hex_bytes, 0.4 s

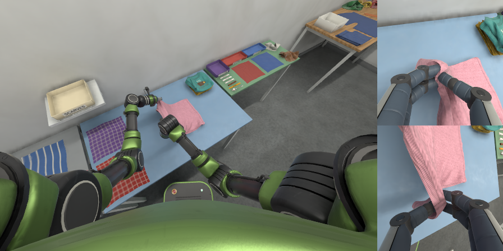R -78 760 378, 31 82 49, 77 -52 38, 0, tips 0 -4 141, 12 7 145, -12 8 145. L -230 759 620, 11 77 63, 97 -21 9, 0, tips 0 5 141, 12 -7 145, -12 -7 144. Base. Camera 1693, 0 88 48, 100 0 0

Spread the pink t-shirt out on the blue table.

7C054284881C77D7CAFFF8008008008008008008008008006745C98747FA81084BFFF800800800800800800800800800800800800
